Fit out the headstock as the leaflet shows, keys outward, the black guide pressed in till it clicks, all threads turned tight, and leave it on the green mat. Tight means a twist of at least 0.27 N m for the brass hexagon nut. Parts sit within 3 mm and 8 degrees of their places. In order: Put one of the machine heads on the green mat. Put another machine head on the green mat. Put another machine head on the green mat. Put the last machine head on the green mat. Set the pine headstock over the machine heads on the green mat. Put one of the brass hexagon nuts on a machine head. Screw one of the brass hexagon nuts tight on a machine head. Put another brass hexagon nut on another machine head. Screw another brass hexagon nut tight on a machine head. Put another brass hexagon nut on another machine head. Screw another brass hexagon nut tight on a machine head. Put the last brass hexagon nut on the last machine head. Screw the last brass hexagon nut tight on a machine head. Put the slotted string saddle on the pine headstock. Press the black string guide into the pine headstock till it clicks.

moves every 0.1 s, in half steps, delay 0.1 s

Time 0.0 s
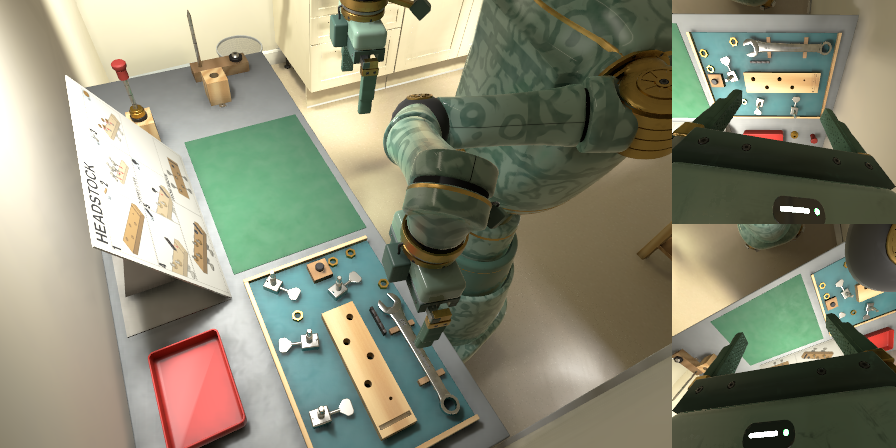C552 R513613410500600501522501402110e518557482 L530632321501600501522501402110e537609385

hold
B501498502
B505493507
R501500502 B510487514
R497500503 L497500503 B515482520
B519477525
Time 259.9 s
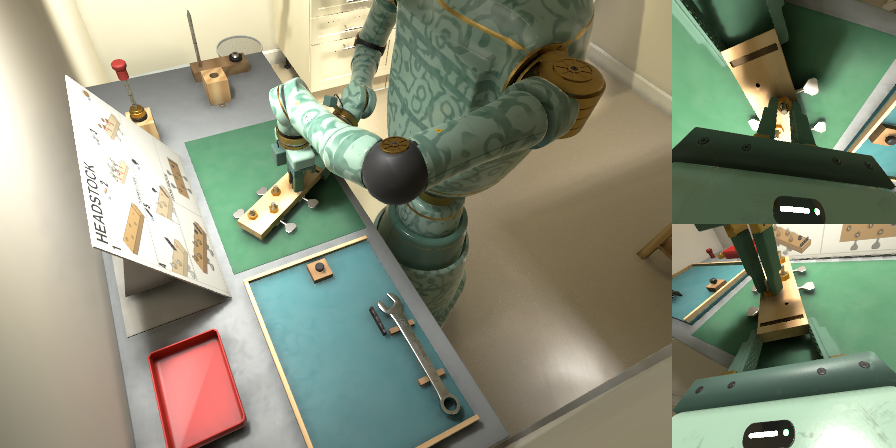C552 R493685432449534421416500554063e532669547 L485680416499600500533500406018e526609358

hold
hold
hold
hold
L500500500500514500500
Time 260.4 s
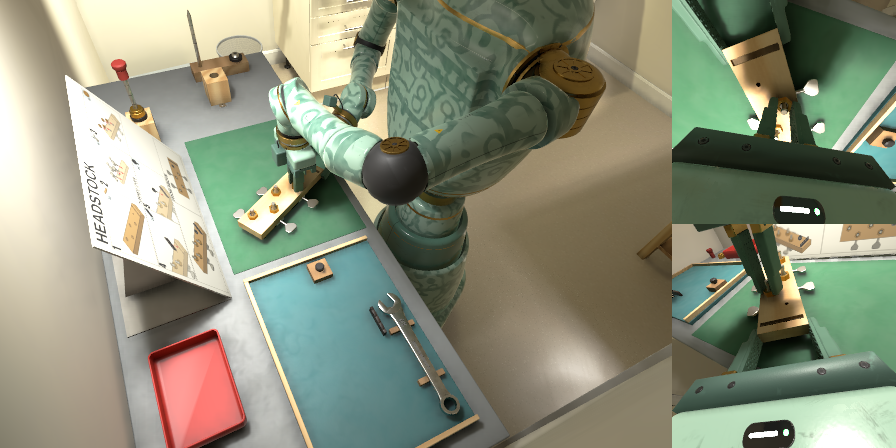C552 R493685432450534421416500554063e531669547 L485680416500600500545500411018e525608358

L500500500500530500500
L502500499500538500500
L502500499500536500500
L502500499500528500500
L502500499500520500500
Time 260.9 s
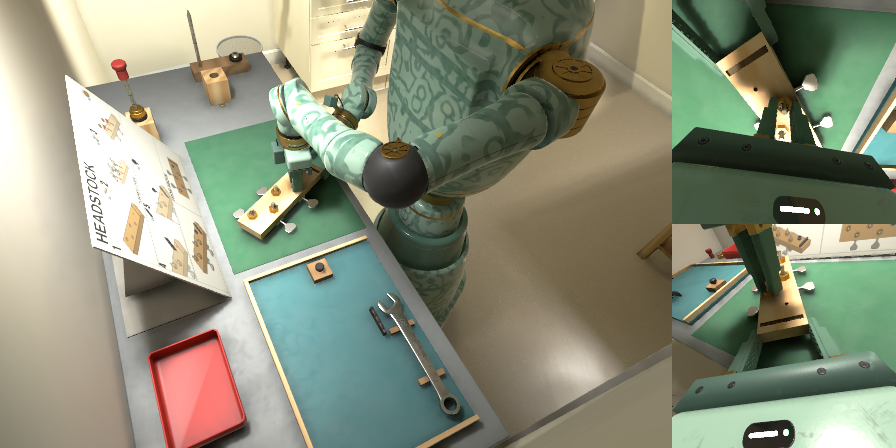C552 R494685432449534421416500554063e532669547 L485680416499600500524500403018e526610358

L502500499498516499500
L502500499498514499500
L502500499500514500500
L502500499500516500500
L502500499500516500500
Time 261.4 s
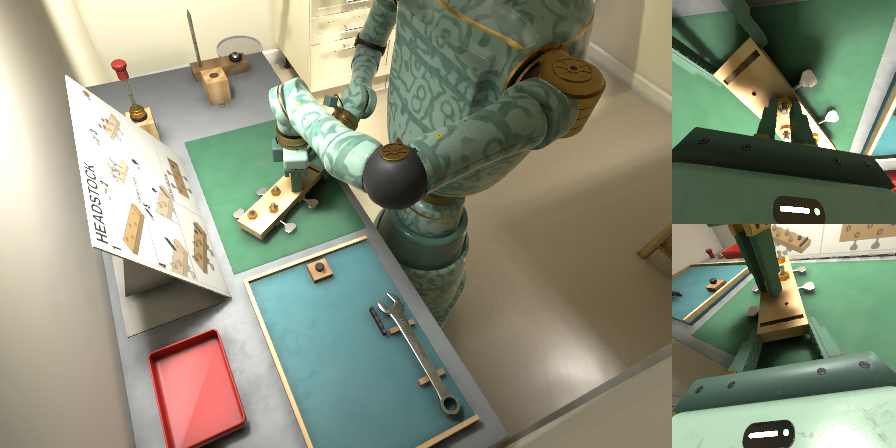C552 R493685432449534421416500554063e532669547 L485680416499600500511500401018e526610358

L500500500499514498500
L502500499499514498500
L502500499500514500500
L502500499500514500500
L502500499500514500500
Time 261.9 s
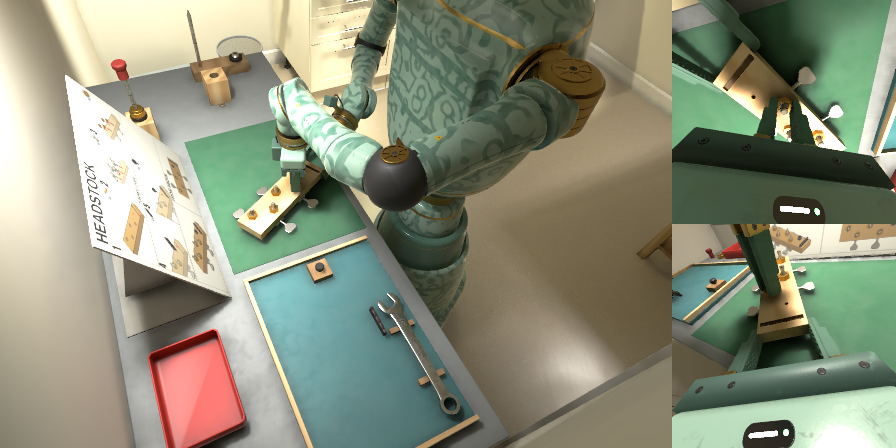C552 R493685432449534421416500554063e532669547 L485680416499600500499500400018e526611358

L502498499500516500500
L502500499500516500500
L502500499498514499500
L502500499498514499500
L502500499500514500500
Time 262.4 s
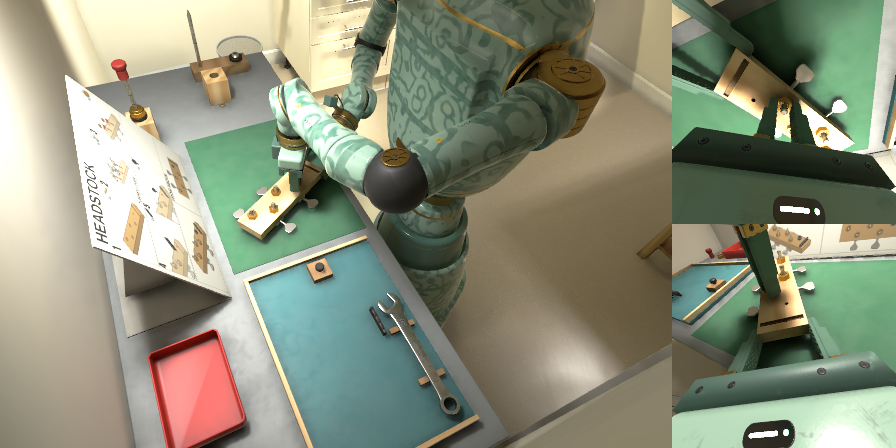C552 R494685432449534421416500554063e532669547 L485680417499600500488500401019e526612358

L502500499500516500500
L502500499500516500500
L502500499499514498500
L502500499500514500500
L502500499498516501500
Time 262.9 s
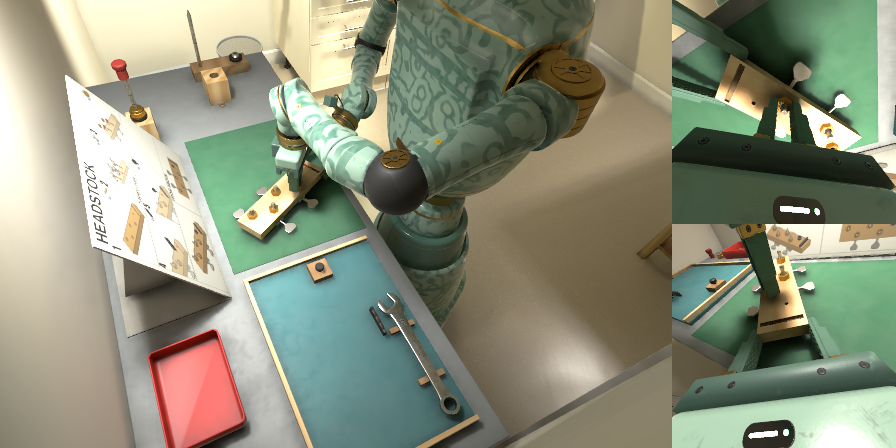C552 R494685432449534421416500554063e532669547 L485680417499600500478500403019e526613357

L502500499498516501500
L500498500499514498500
L500498500499514498500
L502500499500516500500
L502500499500516500500
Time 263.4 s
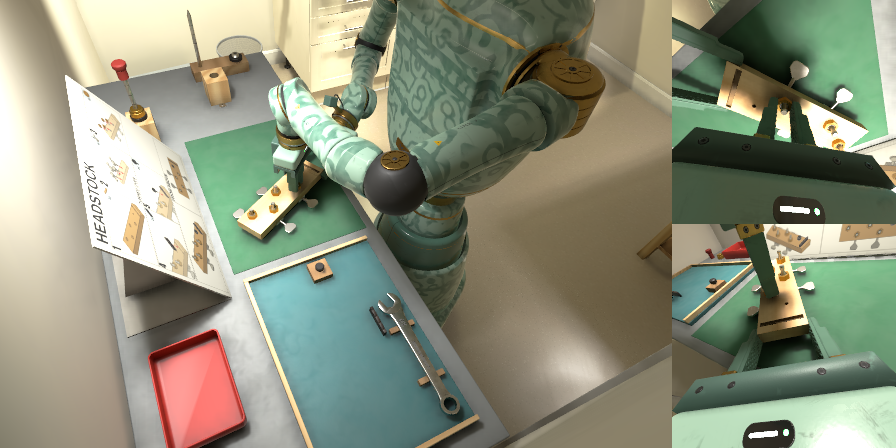C552 R494685432449534421416501554063e532669547 L485680417500600500468500405019e526613358

L502500499500516500500
L500500500498516501500
L500500500498516501500
L500500500500516500500
L500500500500516500500
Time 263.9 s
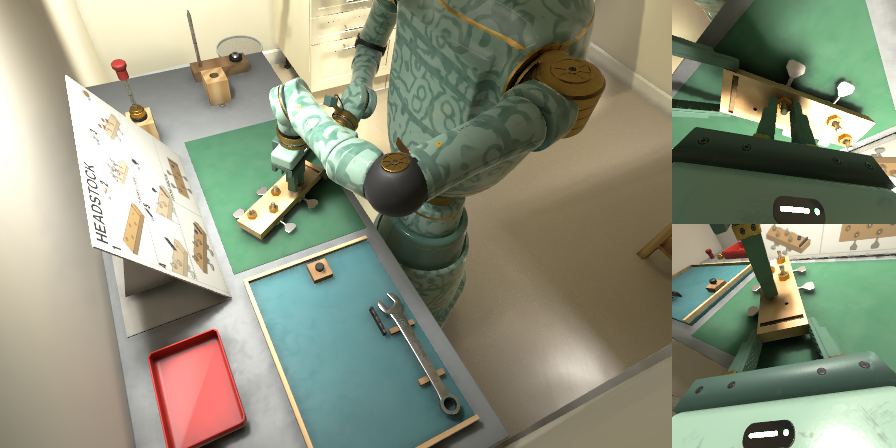C552 R494685432449534421416501554063e532669547 L485680416499600500456499410019e527614358

L500500500500514500500
L500500500500514500500
L500500500500516500500
L500498500498518501500
L500498500498524501500
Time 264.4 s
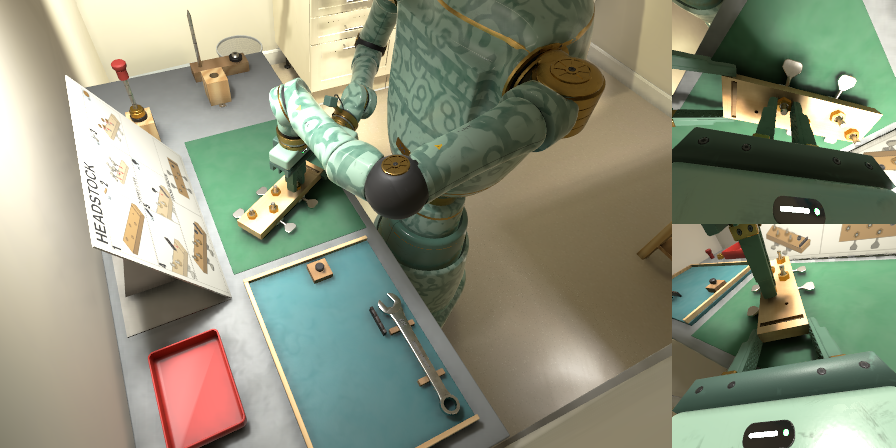C552 R494685432449534421416500554063e532669547 L485680416499600501446500416020e527615357

L500498500500534500500
L500500500499538498500
L500500500498538501500
L500500500498538501500
L502500499500538500500
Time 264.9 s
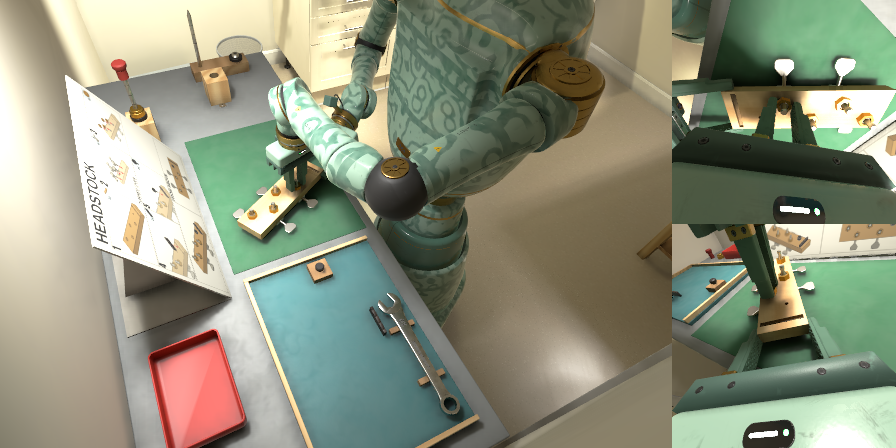C552 R493685432449534421416500554063e532669547 L485680417499600500425500434021e527616358

L500500500500538500500
L500500500500534500500
L500500500500522500500
hold
hold
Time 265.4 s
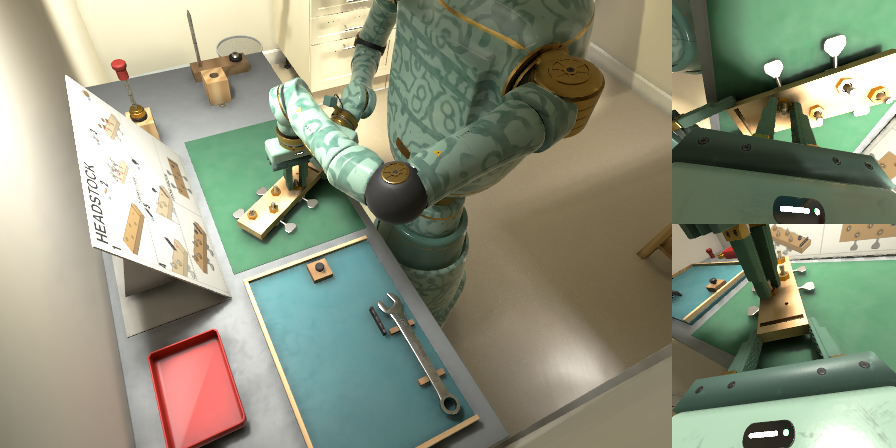C552 R493685432449534421416500554063e532669547 L485680416500600500409500458020e527618357

L500500500498498501510
L500500500498498501508
L500498500500492500500
L500498500500456500500
L500500500500414500500e498486499
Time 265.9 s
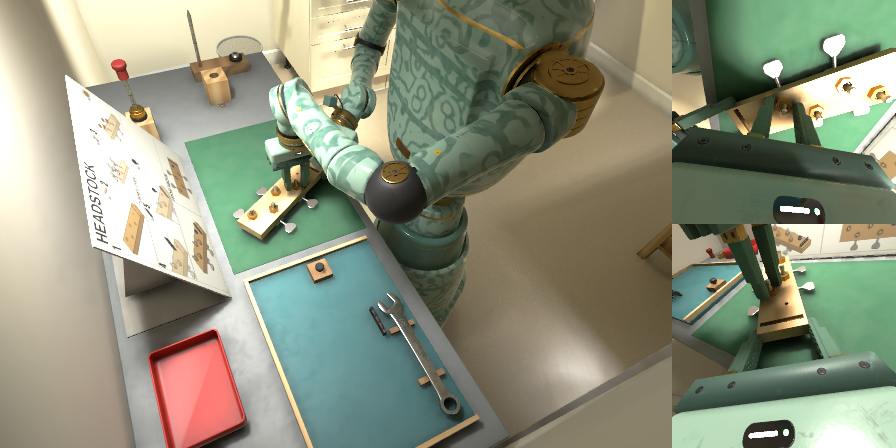C552 R493685432450534421416500554063e532669547 L485680416499600500409499458028e527618358

L501500502501392502500
L502500499501396502500
L502498499500434500500
L500498500502474499472
L500498500
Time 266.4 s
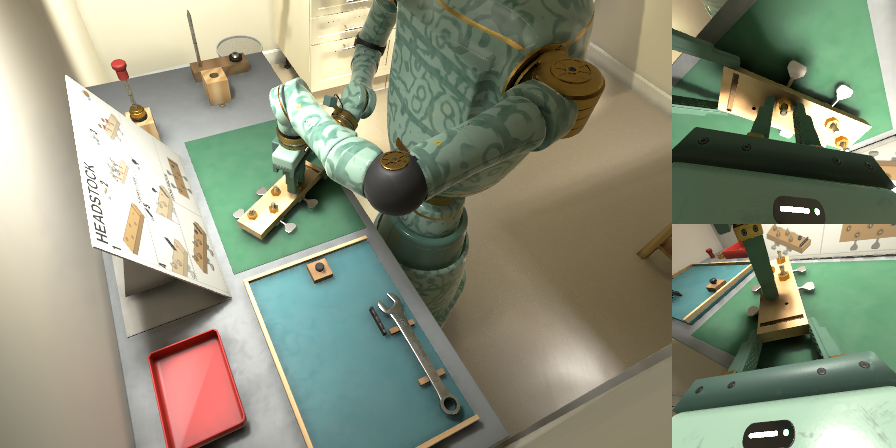C552 R493685432449534421416500554063e532669547 L485680416499600499465499406028e526613358

hold
hold
L500498500500504500500
L500498500500514500500
L500500500500528500500
